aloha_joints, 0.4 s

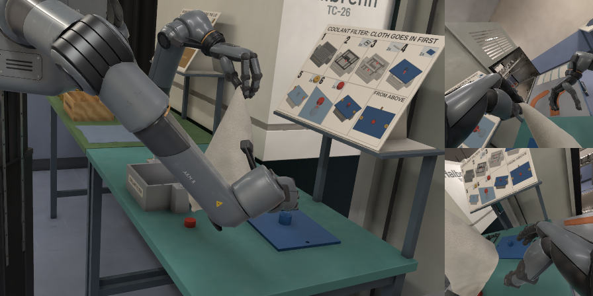R joints 67 58 -109 78 22 43 116, 569 -95 997, -42 76 -50, 88 48 0, 76, tips 17 0 124, 28 93 125, 6 93 125, -17 93 121. L joints 17 18 -32 139 4 -83 25, 501 33 1193, 38 -18 -91, -83 38 -42, 0, tips 14 -43 123, 24 -49 125, 6 -50 125, -13 -48 121. Torso joints 784. Base. Camera 558 -1060 1366, -9 96 -28, 99 12 10
[0.301, 0.310, -0.567, 2.428, 0.062, -1.454, 0.442, 0.00, 0.014, -0.043, 0.123, 0.024, -0.049, 0.125, 0.006, -0.050, 0.125, -0.013, -0.048, 0.121, 1.165, 1.006, -1.904, 1.361, 0.391, 0.745, 2.025, 0.79, 0.017, 0.000, 0.124, 0.028, 0.093, 0.125, 0.006, 0.093, 0.125, -0.017, 0.093, 0.121, 0.784, 0.000, 0.000, 0.000]

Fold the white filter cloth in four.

[0.296, 0.381, -0.389, 2.432, 0.513, -1.356, 0.176, 0.01, 0.022, -0.078, 0.105, 0.022, -0.027, 0.114, 0.006, -0.037, 0.118, -0.012, -0.048, 0.121, 1.174, 1.010, -1.912, 1.341, 0.386, 0.771, 2.039, 0.80, 0.017, 0.000, 0.123, 0.028, 0.093, 0.125, 0.006, 0.093, 0.125, -0.017, 0.094, 0.121, 0.784, 0.000, 0.000, 0.000]
